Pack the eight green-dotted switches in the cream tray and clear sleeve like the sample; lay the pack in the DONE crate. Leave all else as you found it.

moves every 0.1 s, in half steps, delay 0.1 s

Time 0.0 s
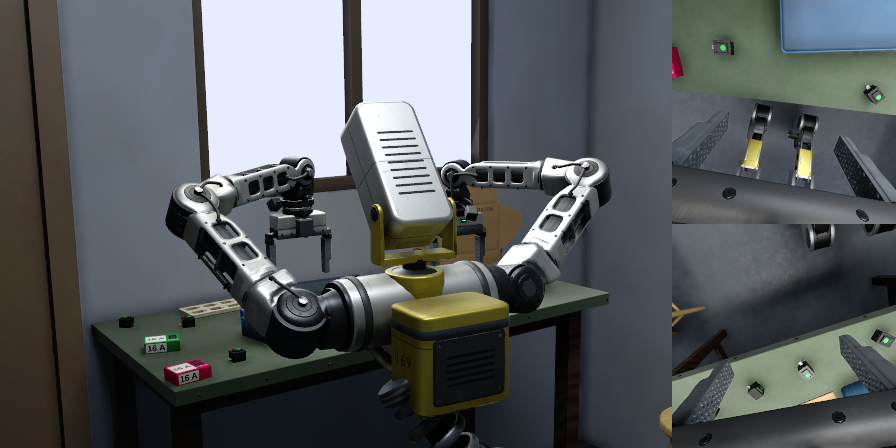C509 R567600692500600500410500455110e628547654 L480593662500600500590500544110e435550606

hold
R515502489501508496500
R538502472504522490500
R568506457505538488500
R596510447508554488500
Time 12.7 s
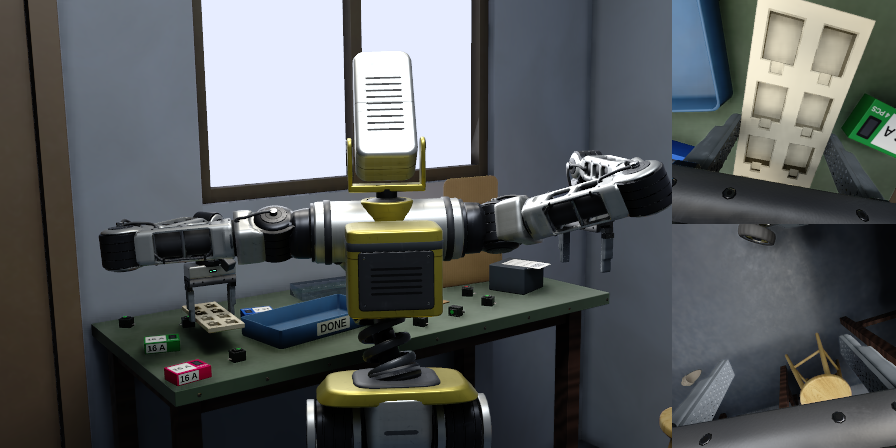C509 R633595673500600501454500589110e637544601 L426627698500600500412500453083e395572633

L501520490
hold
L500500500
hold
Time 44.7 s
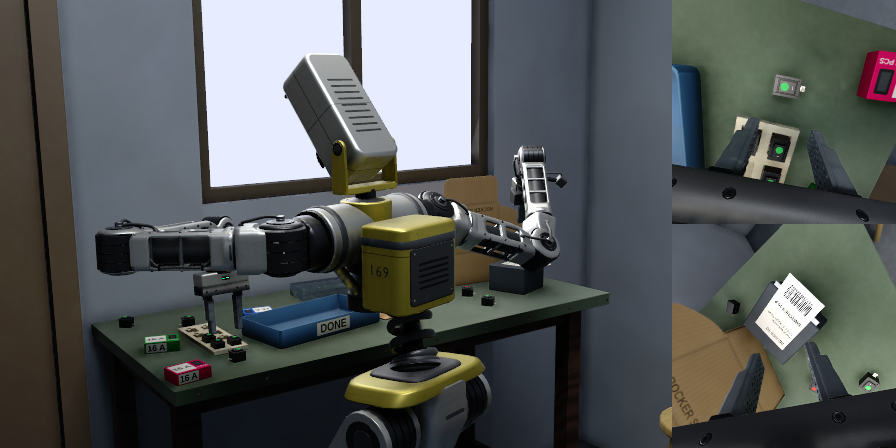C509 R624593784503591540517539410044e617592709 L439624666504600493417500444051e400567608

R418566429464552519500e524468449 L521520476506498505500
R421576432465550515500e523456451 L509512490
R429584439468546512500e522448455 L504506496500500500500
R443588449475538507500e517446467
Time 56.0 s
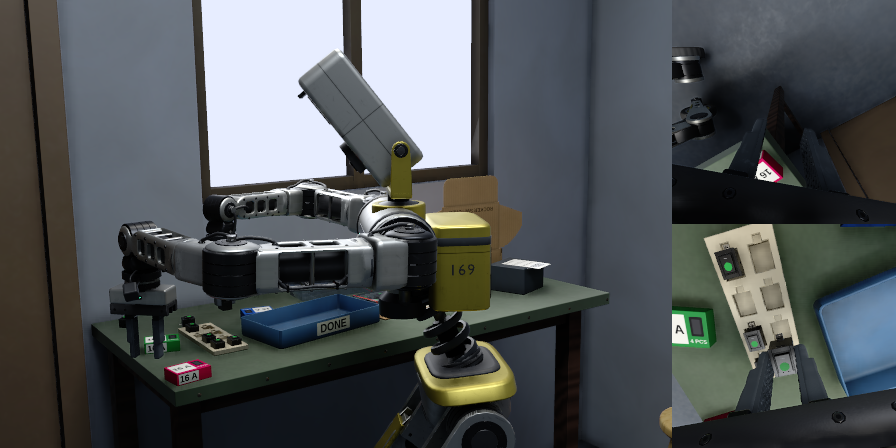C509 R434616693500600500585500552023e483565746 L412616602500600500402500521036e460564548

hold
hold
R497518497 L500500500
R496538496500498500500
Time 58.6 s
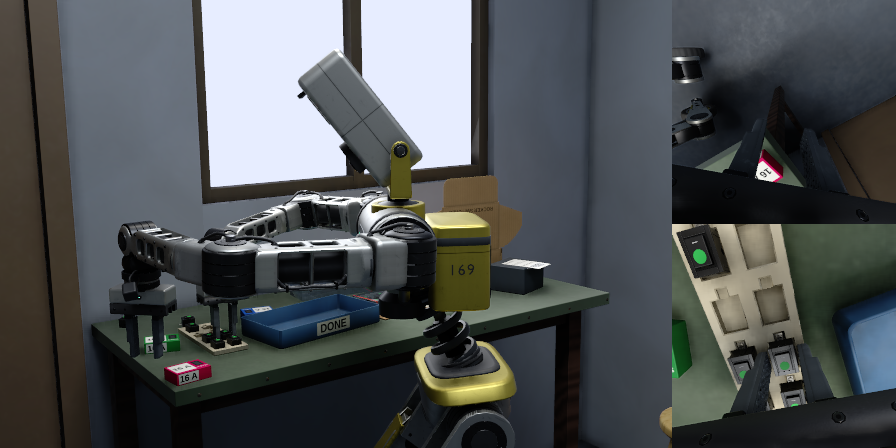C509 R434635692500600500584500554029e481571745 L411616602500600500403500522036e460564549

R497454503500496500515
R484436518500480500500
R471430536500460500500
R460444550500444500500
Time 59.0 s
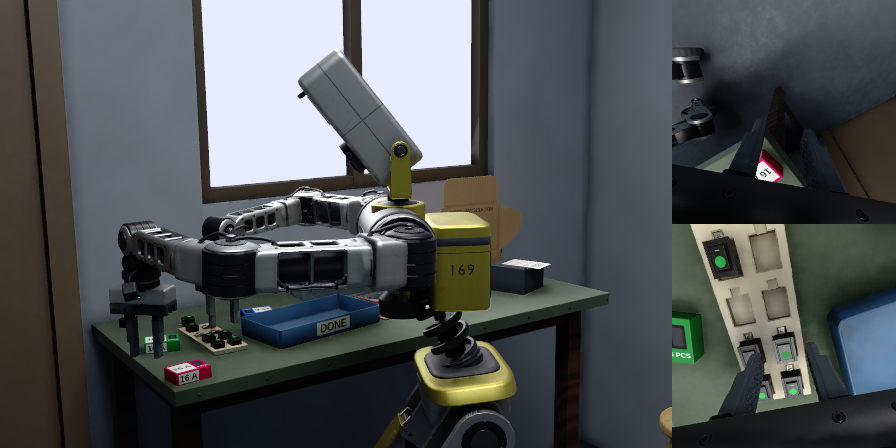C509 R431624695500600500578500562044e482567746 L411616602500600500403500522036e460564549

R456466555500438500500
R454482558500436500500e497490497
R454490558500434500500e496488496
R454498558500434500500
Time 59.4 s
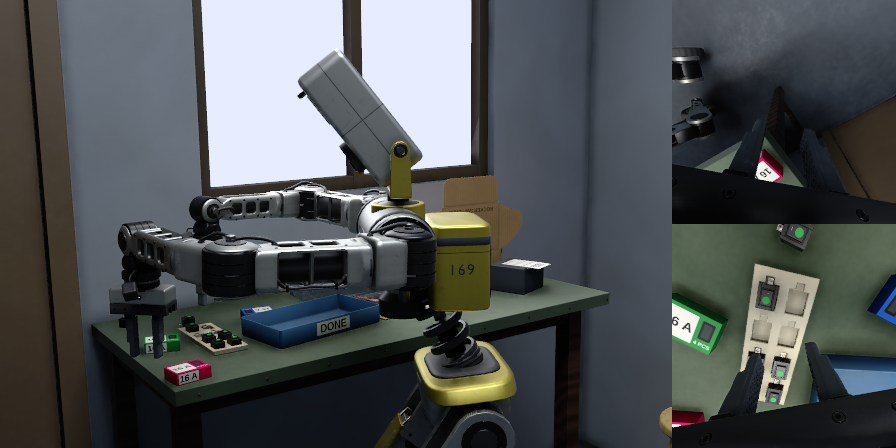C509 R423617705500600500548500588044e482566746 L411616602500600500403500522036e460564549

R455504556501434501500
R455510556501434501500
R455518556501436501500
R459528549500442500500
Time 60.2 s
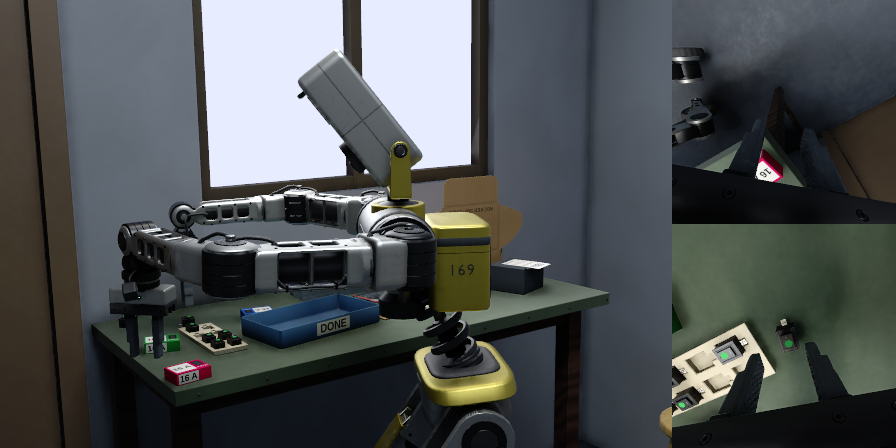C509 R406625726500600500467500594044e476568742 L411616602500600500403500522036e460564549

R499506501
hold
hold
R501512499
R503526497
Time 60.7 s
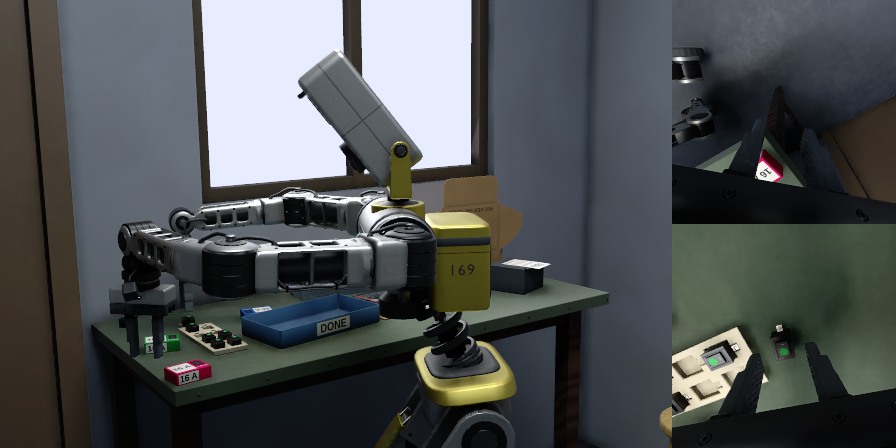C509 R405628727500600500464500593044e476569741 L411616602500600500403500522036e460564549

R501532499
R500530500
R500524500
R500516500
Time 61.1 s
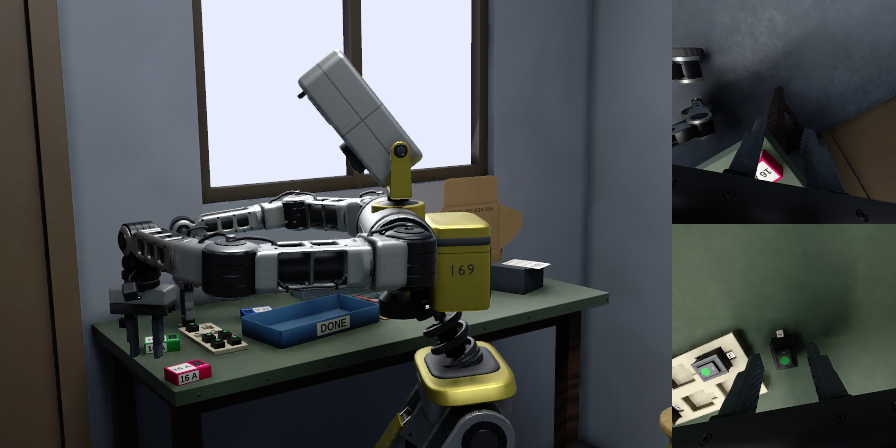C509 R406634727500600500464500593044e476571741 L411616602500600500403500522036e460564549

R500510500
hold
hold
R500498500500500500472
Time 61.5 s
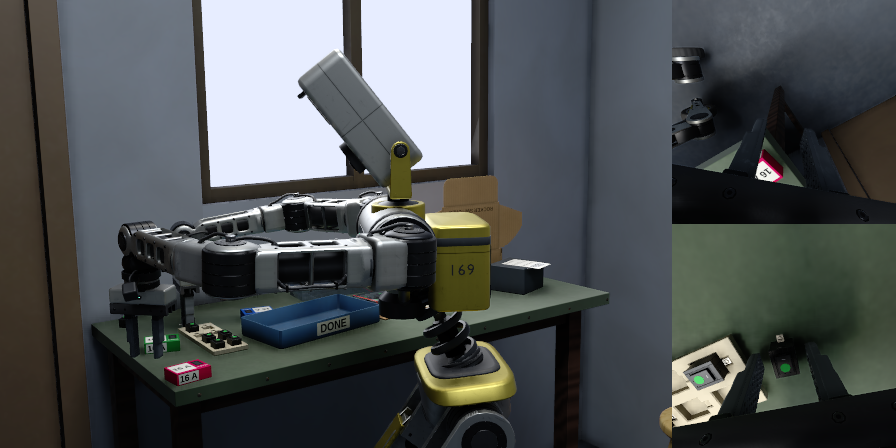C509 R406636727500600500464500593044e476572741 L411616602500600500403500522036e460564549

hold
hold
hold
hold
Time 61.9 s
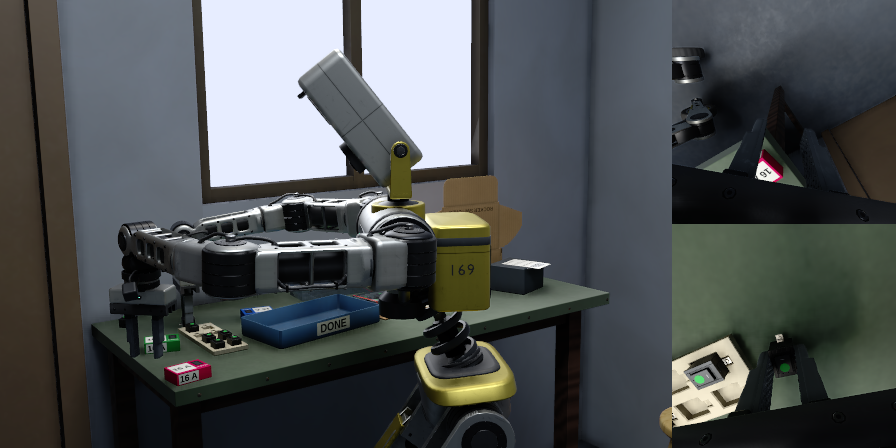C509 R406636727500600500464500593023e476572741 L411616602500600500403500522036e460564549

R500500500500500500492
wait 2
R501476499500504500500
R505452494500510500500
R516444482500528500500
R527454470500548500500
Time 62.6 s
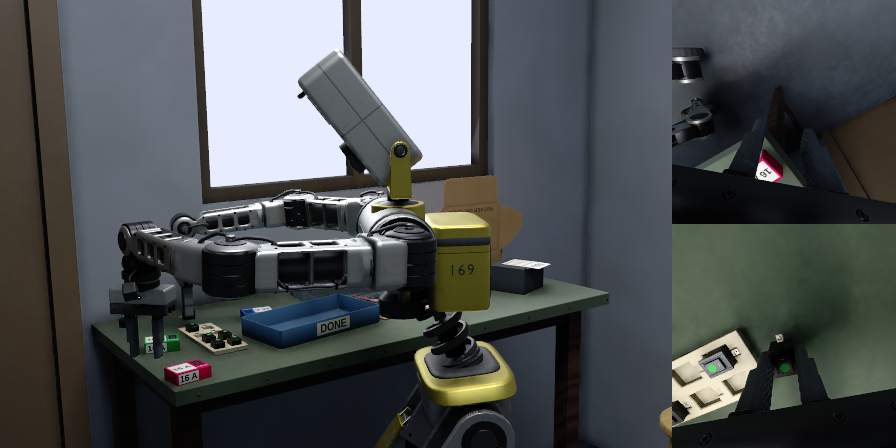C509 R407629726500600500470500595023e477570742 L411616602500600500403500522036e460564549

R532468464500558500500
R533480463500562500500
R532488464499562499500
R532494464499562499500e510492509
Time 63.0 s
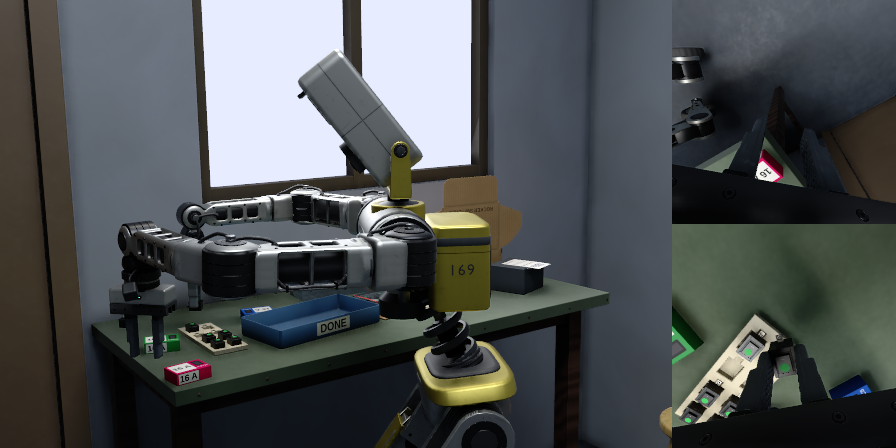C509 R413623718499600500512500599023e480568745 L411616602500600500403500522036e460564549

R533500463499562499500
R532504461500562500500
R533508463500562500500
R532512464500560500500
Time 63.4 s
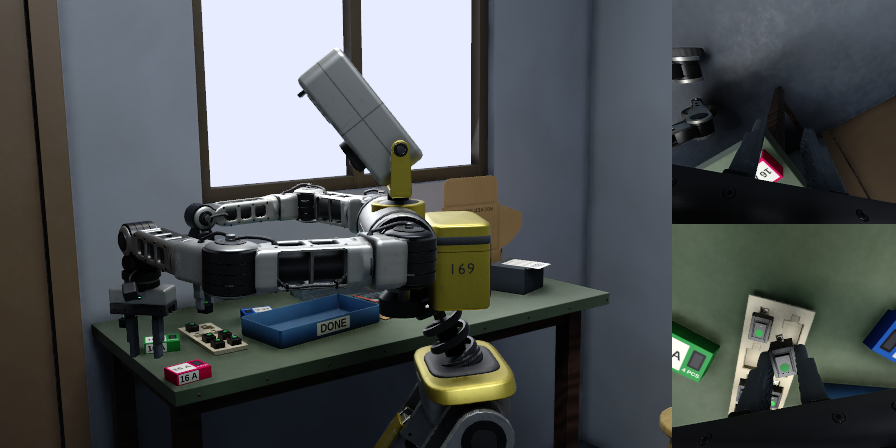C509 R420623710499600500555500584023e483567746 L411616602500600500403500522036e460564549

R528518469499554499500
R524524473499544499500
R516528482500530500500
R509528490500518500500
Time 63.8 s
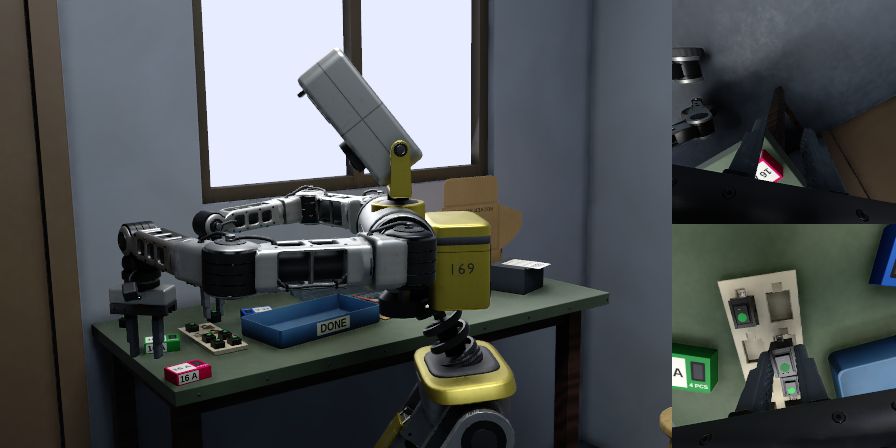C509 R426627704500600500581500558023e484569747 L411616602500600500403500522036e460564549

R504518493499510499500
R501506499
R500500500500500500500
hold
hold
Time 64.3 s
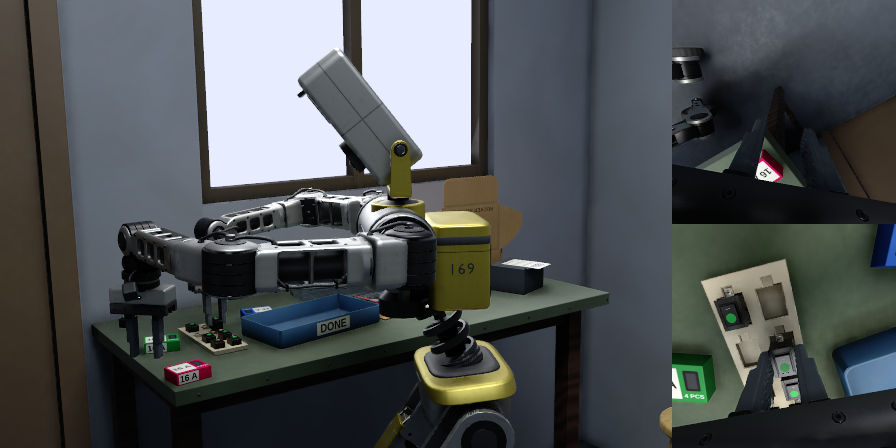C509 R427630703500600500585500553023e484570747 L411616602500600500403500522036e460564549

R499506501
R497510503
R499514501
R500514500
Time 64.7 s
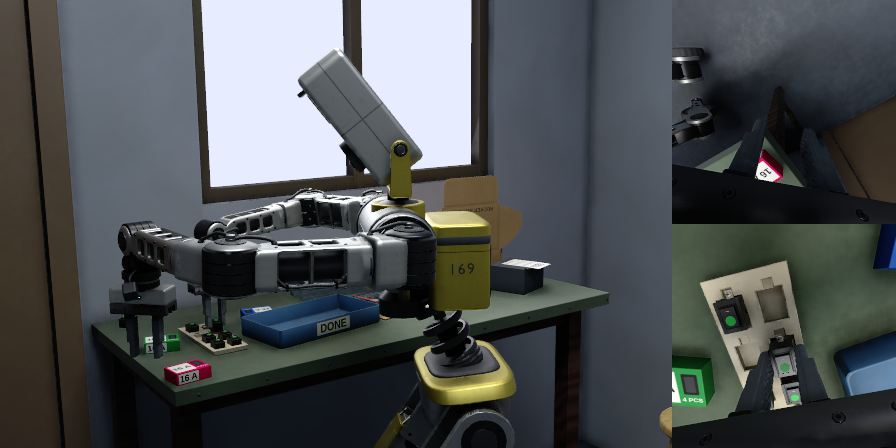C509 R427632703500600500585500553023e484571747 L411616602500600500403500522036e460564549

R500514500
R500512500
R500508500
hold
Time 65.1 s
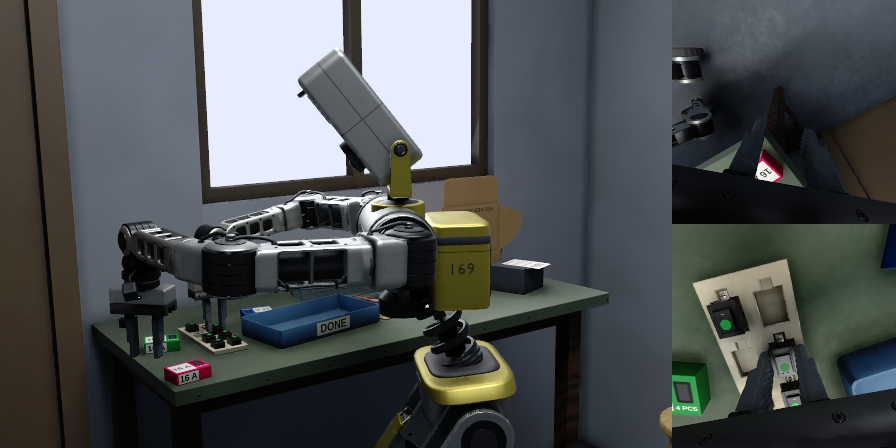C509 R427635703500600500585500553023e484571747 L411616602500600500403500522036e460564549

hold
hold
R500500500501500501510
R500500500501500501506
hold
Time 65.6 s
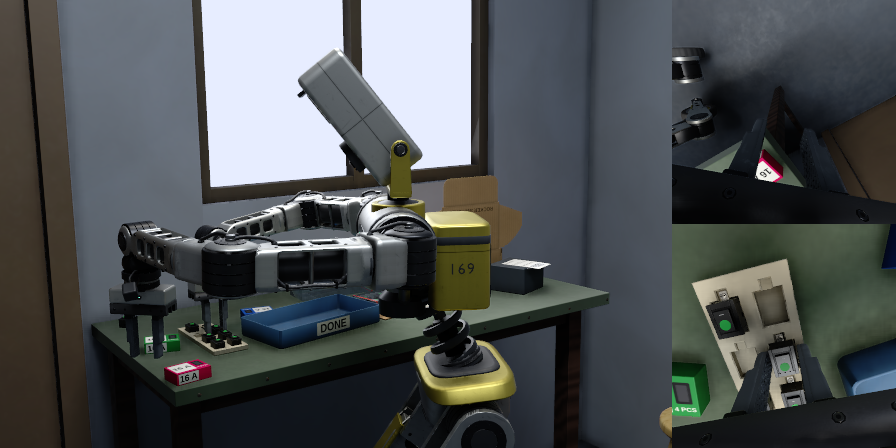C509 R427635703500600500585500553029e484571747 L411616602500600500403500522036e460564549

hold
R500488500
R500468500
R486446506500494503515e497476500
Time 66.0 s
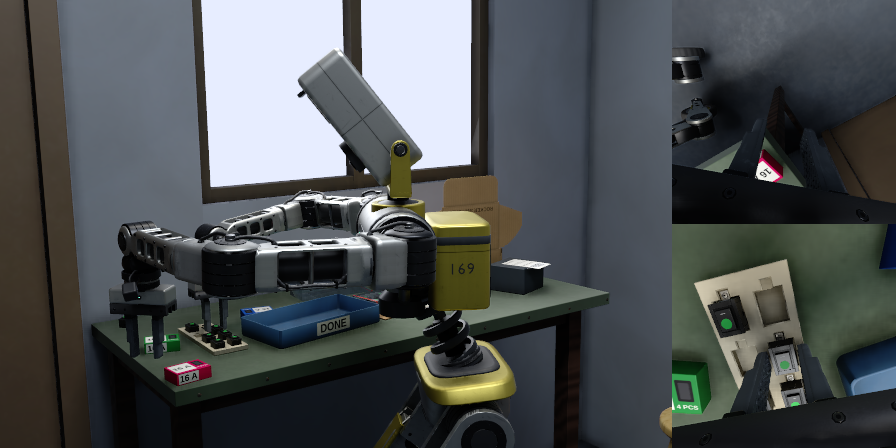C509 R427633703500600500585500553029e484571747 L411616602500600500403500522036e460564549

R464432516502486507500
R438434528503476511500
R416450537505466515500
R401468545508460518500
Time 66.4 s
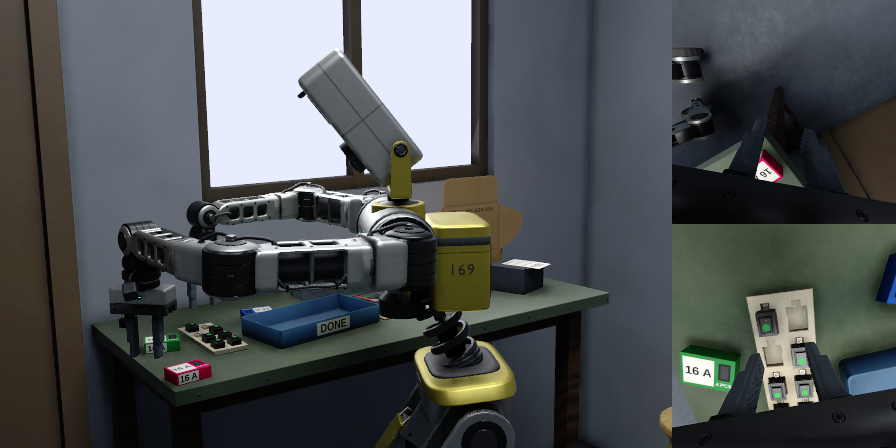C509 R417620707493600501577504564044e482566746 L411616602500600500403500522036e460564549

R395480548511460521500
R394490547513460522500
R394500547514458520500
R394510547515460519500
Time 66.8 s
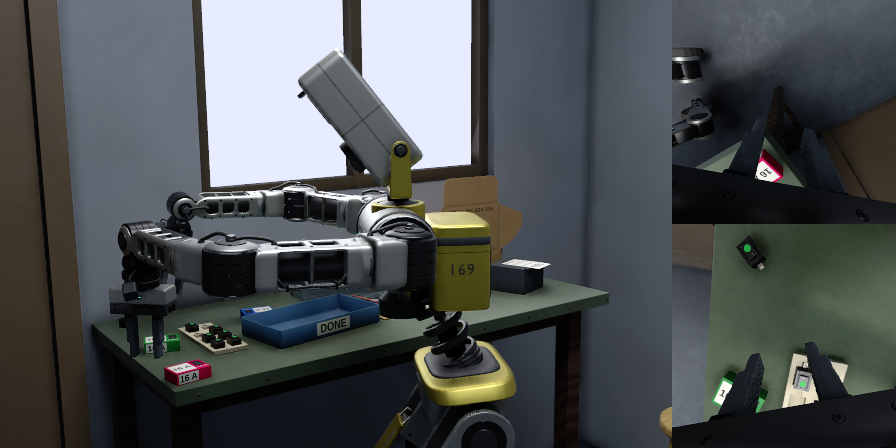C509 R395616718478597505553508584044e475565741 L411616602500600500403500522036e460564549

R394518547517462520500
R403526542515466519500
R420536536514472515500
R442538523512480511500
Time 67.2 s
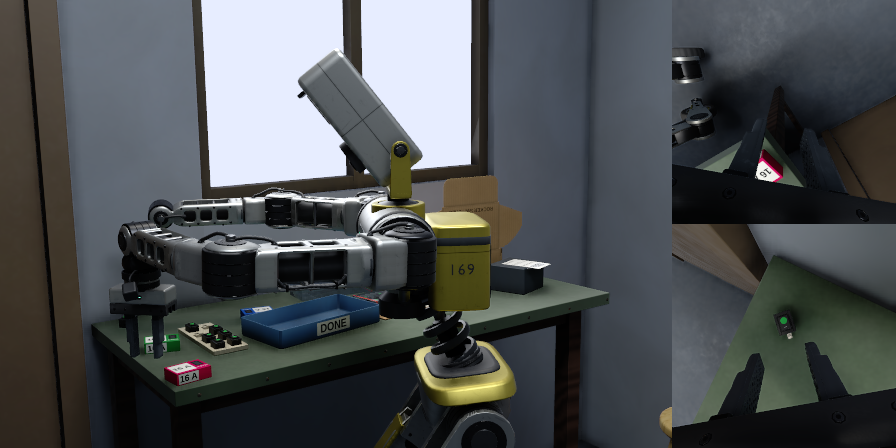C509 R374620727465593507528503596044e466568731 L411616602500600500403500522036e460564549

R465538512507488507500
R483528507
hold
hold
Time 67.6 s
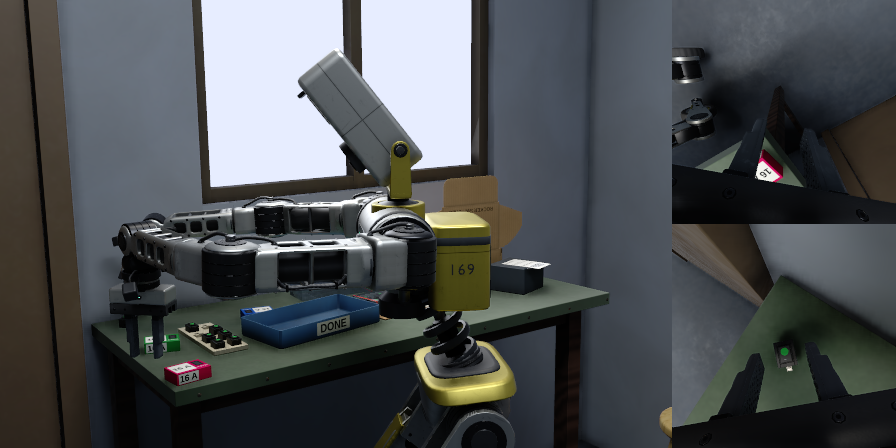C509 R367626730461592508520500598044e461572723 L411616602500600500403500522036e460564549

R500500500501500501500
hold
hold
R497514500500502500500
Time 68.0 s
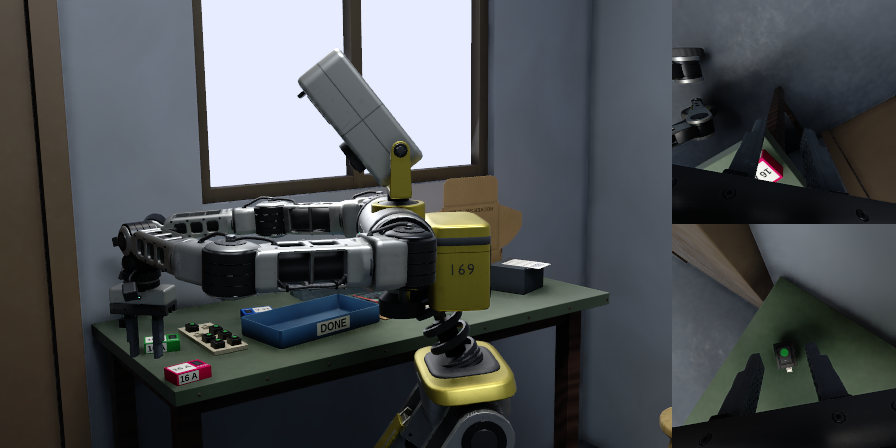C509 R367626730460591509520500598044e461572723 L411616602500600500403500522036e460564549

R496526499
R497532497500502500500
R497528500
R497524500
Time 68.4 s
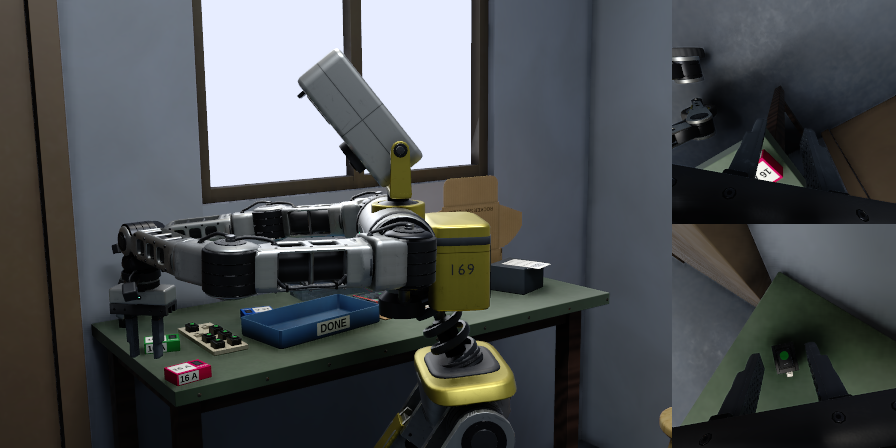C509 R366632730460591509522500598044e460574721 L411616602500600500403500522036e460564549

R497518500
R500510500
R500502500
hold
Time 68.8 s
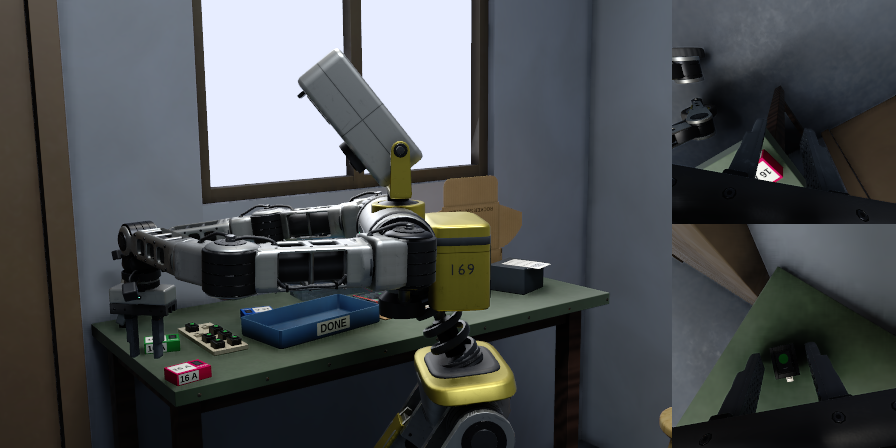C509 R366635730460591509522500598044e459576720 L411616602500600500403500522036e460564549

R500500500500500500473
hold
R500500500
hold
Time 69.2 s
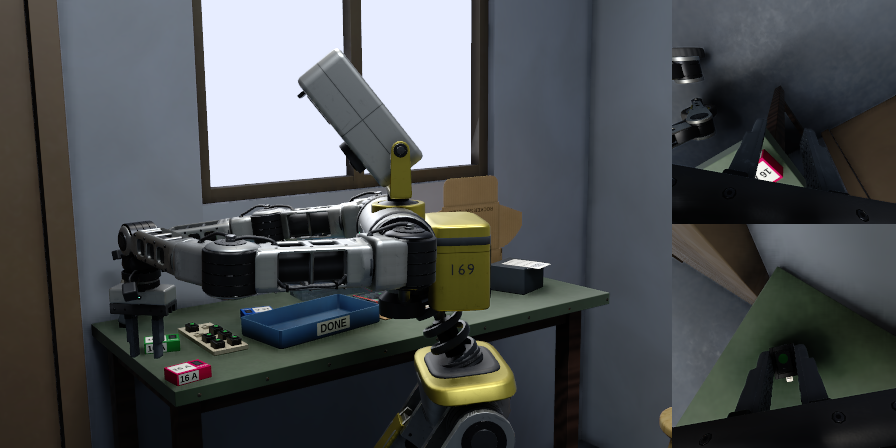C509 R366635730460591509522500598023e459576720 L411616602500600500403500522036e460564549

hold
R500500500500500500492
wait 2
R504474498500496500500
R512448495500490497500
R529438486504472490500
R545448473509452484500
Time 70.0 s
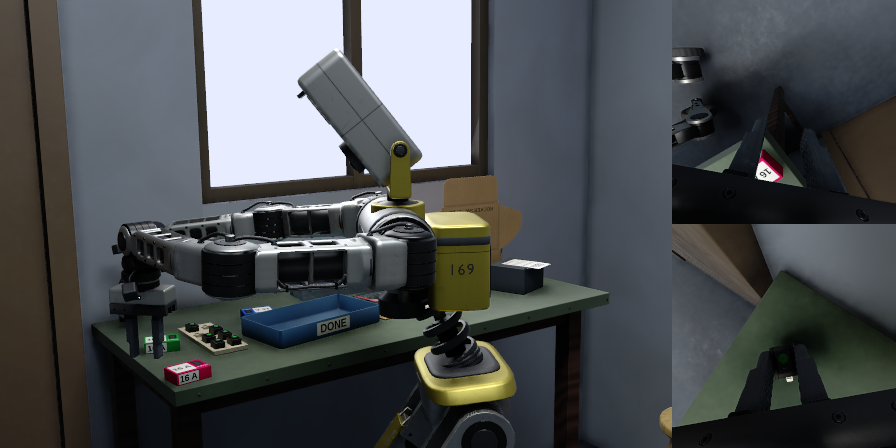C509 R367629729460591508518499598023e461574723 L411616602500600500403500522036e460564549

R551462470510442480500
R551474470507440480500
R548482468505438483500
R548486470503438484500
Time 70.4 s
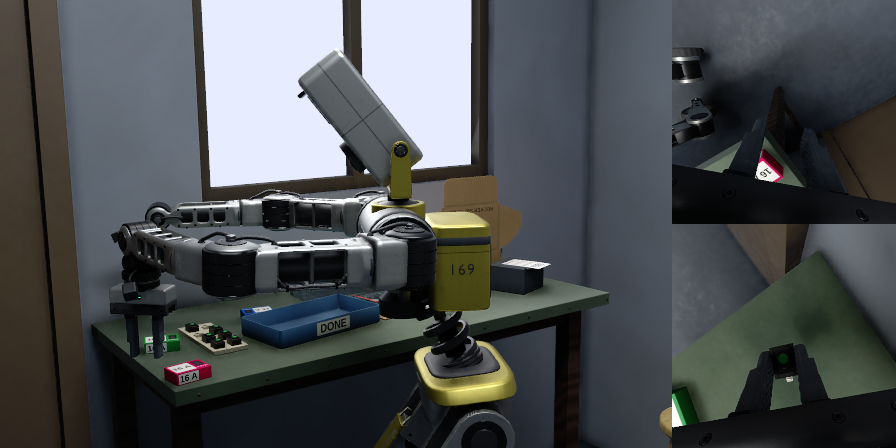C509 R377621723471596501479493597023e465569729 L411616602500600500403500522036e460564549

R548490470502438486500
R548492470501436487500
R548496470498436487500e509492514
R548498470497438489500
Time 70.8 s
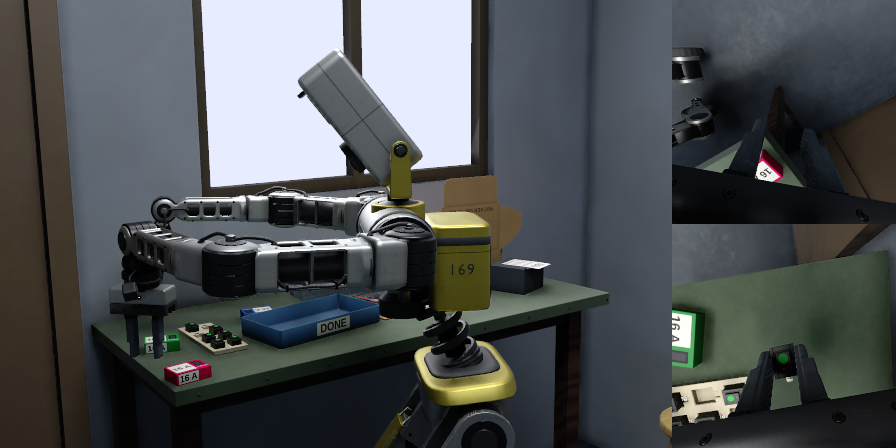C509 R388618717483598492436495577023e468568733 L411616602500600500403500522036e460564549

R546500469494438492500
R548502470491436492500
R548502470490436493500
R547504472488438495500
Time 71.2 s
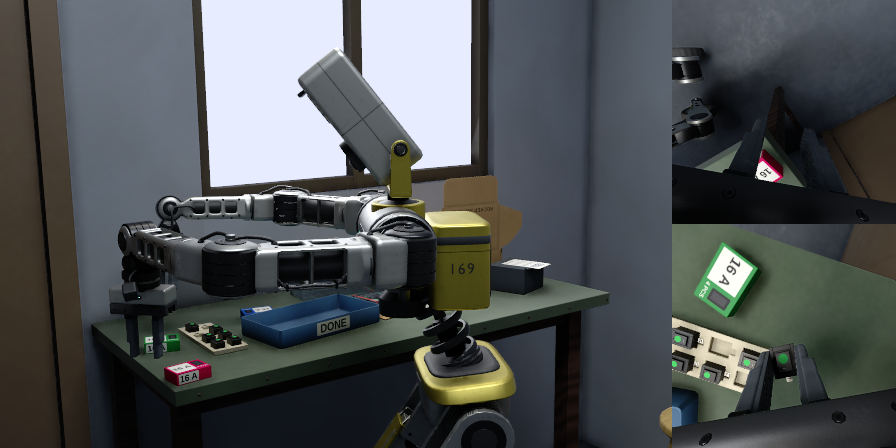C509 R398618710496598483408503539023e470567736 L411616602500600500403500522036e460564549

R545510471487438496500
R546512469484438497500
R548516470483438498500
R547520472480440501500
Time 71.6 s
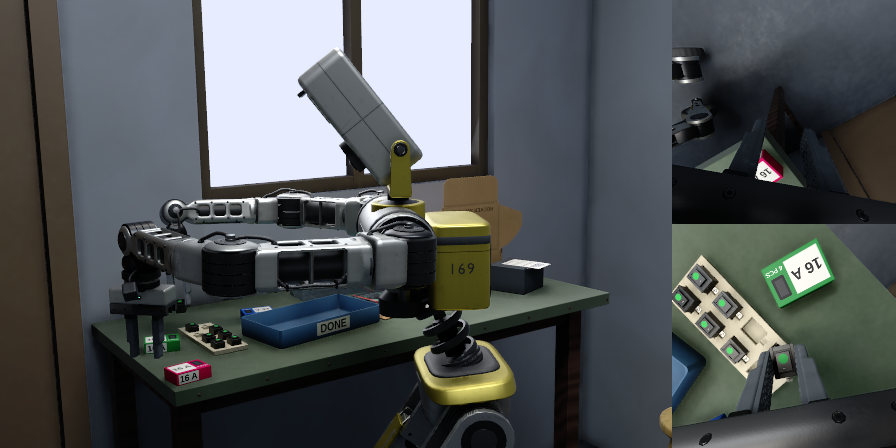C509 R409620703511596473401507487023e473571738 L411616602500600500403500522036e460564549

R540524474480448501500
R533528478483456501500
R525534484487468502500
R515532492493482502500
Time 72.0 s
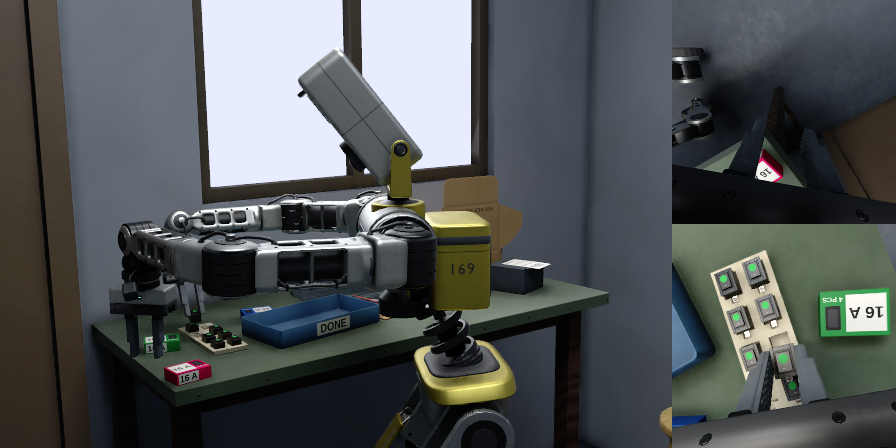C509 R417625698520592467411503454023e474574739 L411616602500600500403500522036e460564549

R505520497497492500500
hold
hold
hold
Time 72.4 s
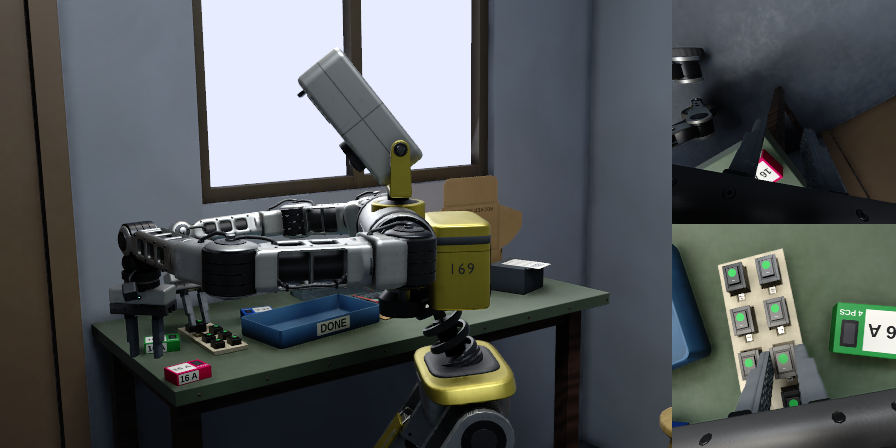C509 R419629697522591466416500446023e475576739 L411616602500600500403500522036e460564549

R501506499
R501512499500502500500
R501514499
R500514500
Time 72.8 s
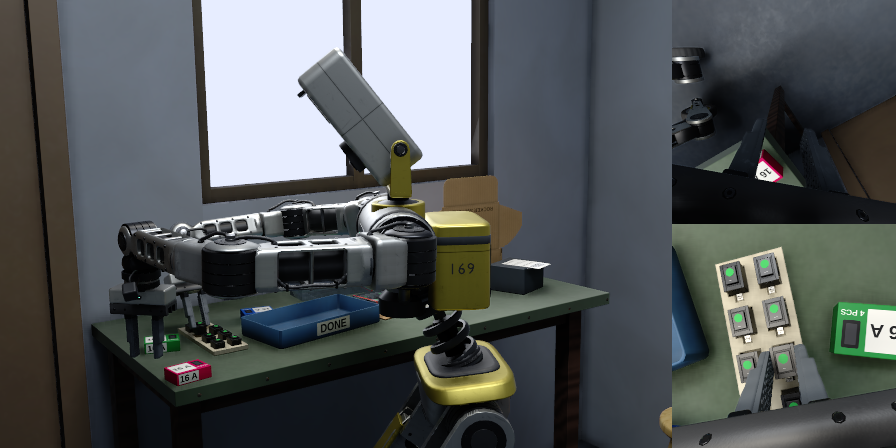C509 R419631697522591465415500447023e475577739 L411616602500600500403500522036e460564549

R500514500
R500512500
R500508500
hold
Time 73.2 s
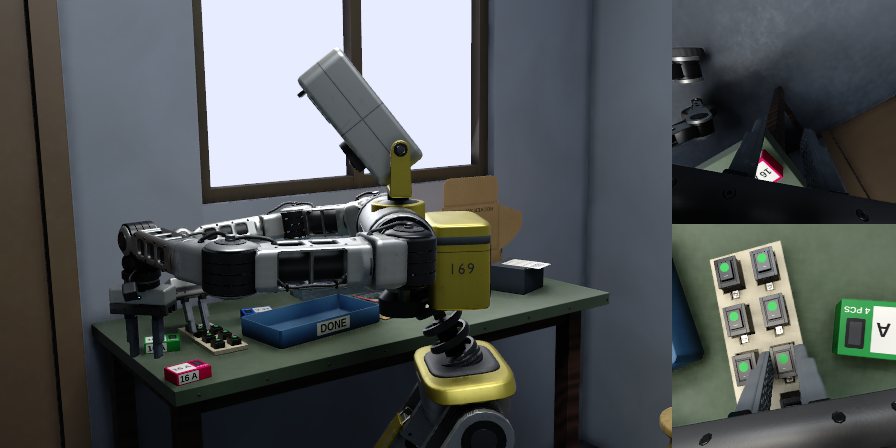C509 R419634697522591465415500447023e475577739 L411616602500600500403500522036e460564549

hold
hold
R500498500500500500510 L504486514501512501540
R500496500500500500506 L509474532504526504540
R501480501 L513472552507542507540
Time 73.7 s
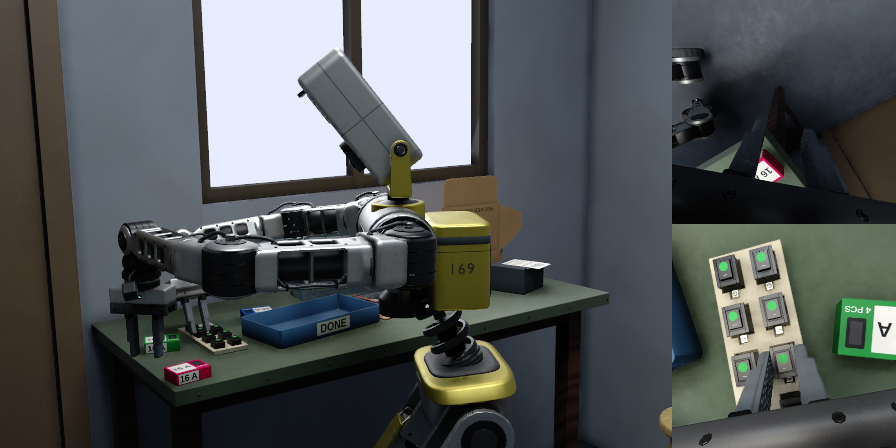C509 R419634697522591465415500447025e475577739 L412615603500600500403500525038e459564549

R500460503501500501500 L516480566509554508540
R495434509506500505500 L518484573508560509534
R490418520512500508500e502456507 L520490574506560511500
R481414539522500514500e500450506 L520494574508560512500
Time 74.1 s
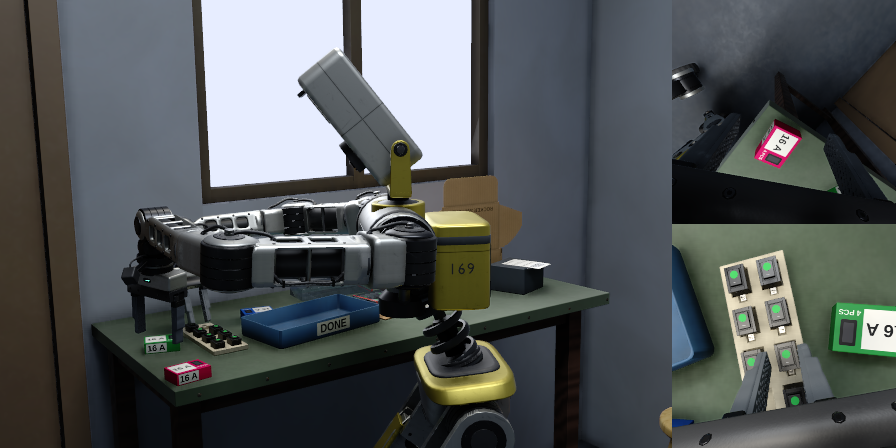C509 R419626698521592467415500447029e475574740 L415610616495600507419492559103e458562553

R473424557532500521500 L520496574508560512500
R472446561535500521500 L518498573505560515500
R476468557531500520500 L518500573504560517500
R482488541524500516500 L518502573504560517500
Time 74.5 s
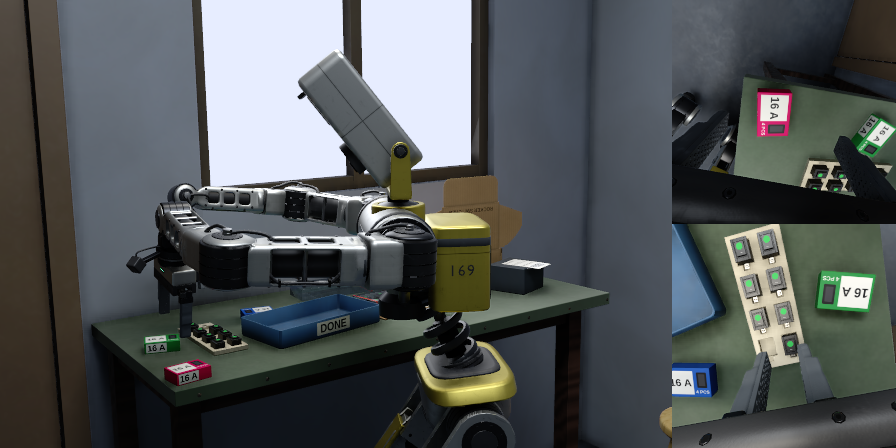C509 R413609709506599490415500447029e476564742 L420609634490598516460481590110e456563562

R487500526516500509500 L520504574504560517500
R495504512507500504500 L520508574504558520500
R497502503 L518510573503558521500
L520510571501558523500
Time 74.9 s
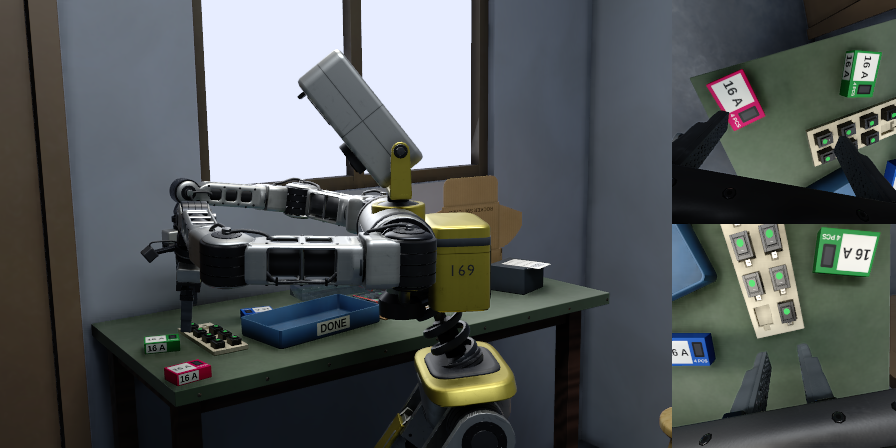C509 R411608714500600500415500447029e477564742 L424611650485596524505477597110e455565570

L520512571500558524500
L518516573500556524500
L518520573500556524500
L518526573499556526500
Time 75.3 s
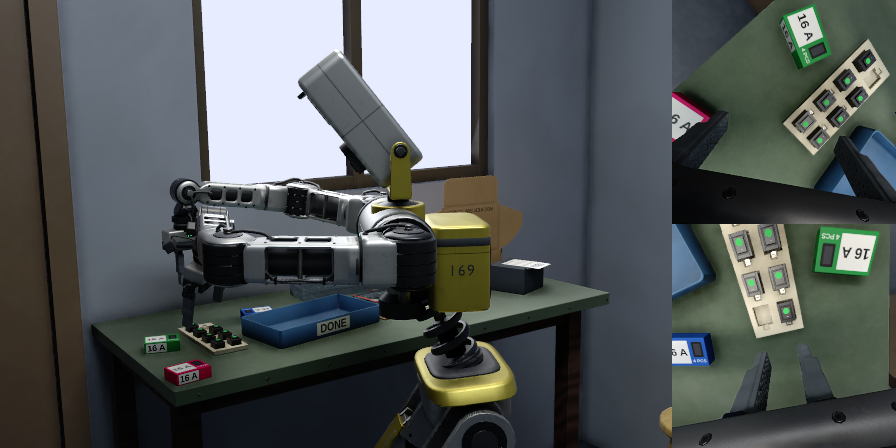C509 R411608714500600500415500447029e477564742 L428613664481593530544481588110e455566577

L520532571497554527500
L518540564499548526500
L513546552498540523500
L509546532498524514500
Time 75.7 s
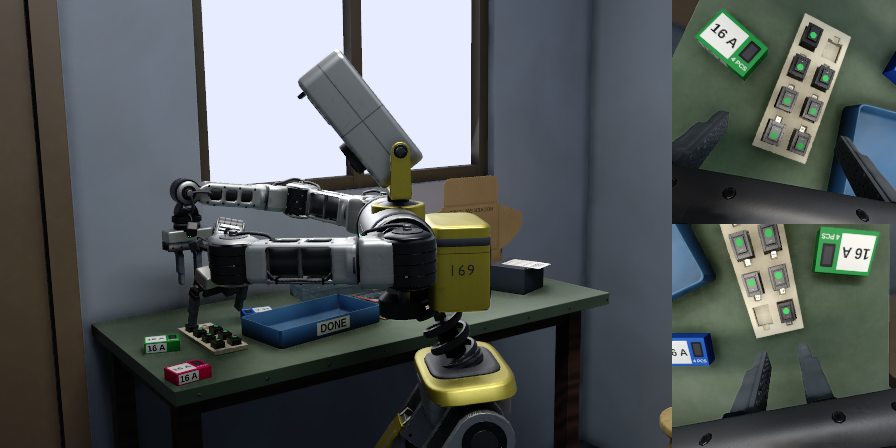C509 R411608714500600499415500447029e477564742 L432621680476589538580496560110e457571589

L504538517499512507500
L500522506
hold
hold
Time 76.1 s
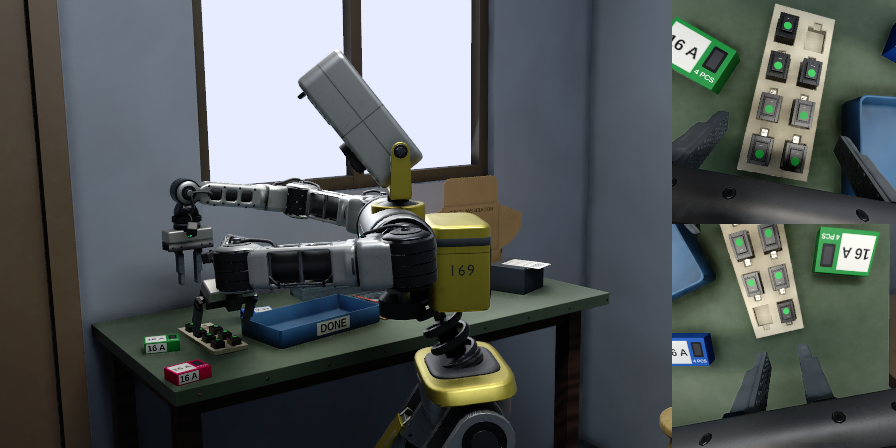C509 R411608714500600499415500447029e477564742 L433628684475588540585500553110e457573591

L500512500
L500526503
L500534503
L500534500
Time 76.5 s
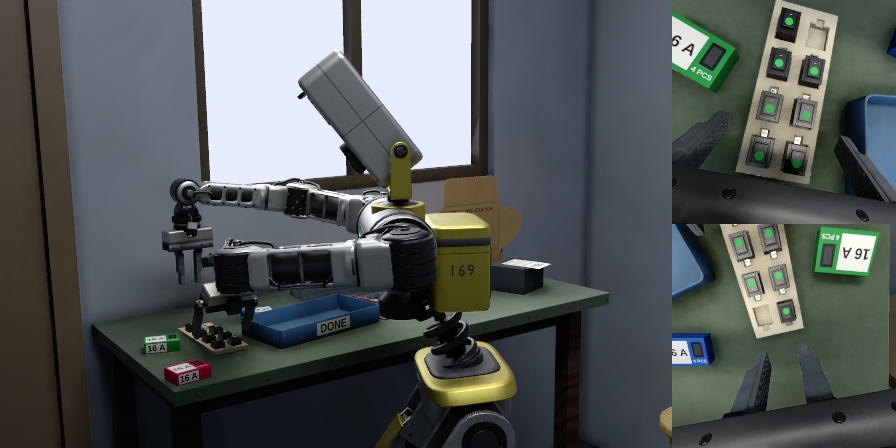C509 R411608714500600499415500447029e477564742 L433632684475588540585500553110e458576592

L500526500
L501518501
L500510500
hold
